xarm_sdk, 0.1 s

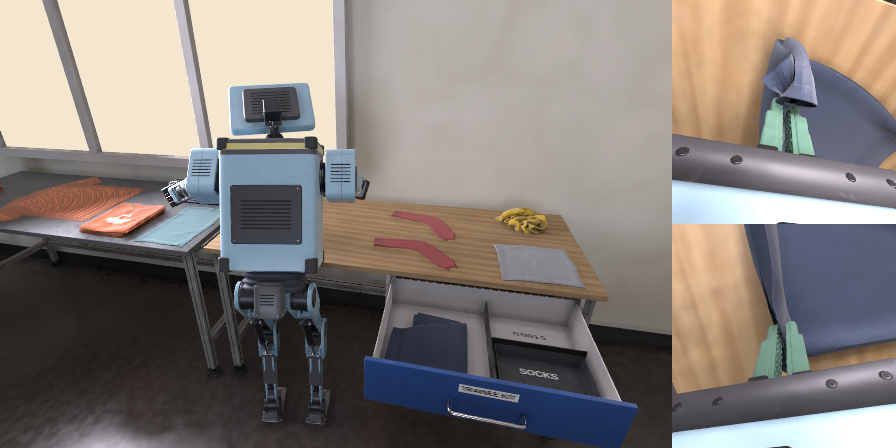R 382 63 309, 12 31 -94, 98 -19 6, 7. L 417 237 301, -1 -13 -99, 98 -18 2, 5. Base. Camera -1294 -332 1031, 90 8 -44, 7 -100 -3
right.set_servo_cartesian([382.1, 63.5, 308.8, 176.1, -19.4, 80.2])
right.set_gripper_position(54)
left.set_servo_cartesian([417.5, 237.3, 301.2, 179.1, 7.2, 79.4])
left.set_gripper_position(41)
base.move(0.0, 0.0, 0.0)

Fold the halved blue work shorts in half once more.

right.set_servo_cartesian([411.7, 57.3, 312.8, 177.0, -20.1, 79.9])
right.set_gripper_position(37)
left.set_servo_cartesian([447.1, 231.2, 304.2, 180.4, 6.7, 79.6])
left.set_gripper_position(55)
base.move(0.0, -0.2, 0.0)
